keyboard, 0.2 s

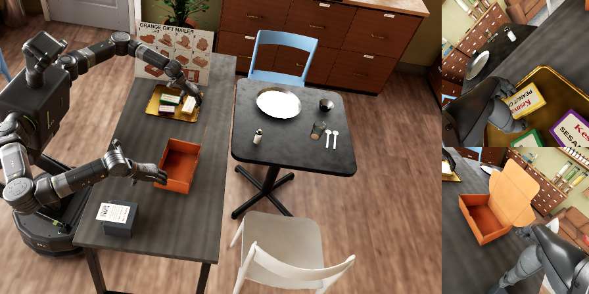R -130 1211 882, 2 99 13, 94 -6 33, 96, tips 15 -12 123, 21 105 124, 4 107 125, -13 107 122, -28 104 102. L 6 1366 1519, 0 100 0, -98 0 22, 65, tips 15 -7 124, 21 -87 125, 4 -87 125, -12 -88 122, -28 -90 109. Base. Camera 1385, 10 74 67, 99 -13 0

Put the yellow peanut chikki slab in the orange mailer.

R> x1 L> x5 thumb 0 -4 0 index 0 5 0 middle 0 3 0 ring 0 4 0 little 0 5 0
